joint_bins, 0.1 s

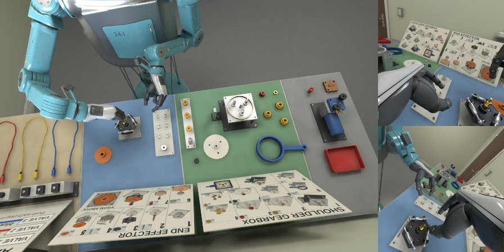R joints 60 34 -41 101 87 -86 -27, 465 -109 988, -9 7 -99, 17 98 5, 21, tips 15 21 125, 15 72 126, 7 44 74. L joints 1 9 -46 133 -35 -69 102, 408 18 921, 51 -64 -57, -78 -62 0, 18, tips 15 -24 124, 15 -71 126, 6 -44 74. Torso joints 302. Base. Camera 817 157 1734, -33 1 -94, 17 98 -5

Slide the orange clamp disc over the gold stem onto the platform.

121 133 134 132 127 136 136 57 128 128 128 128 128 128 128 128 128 128 128 128 128 128 128 128 49 128 128 128 128 128 128 128 128 128 128 128 128 128
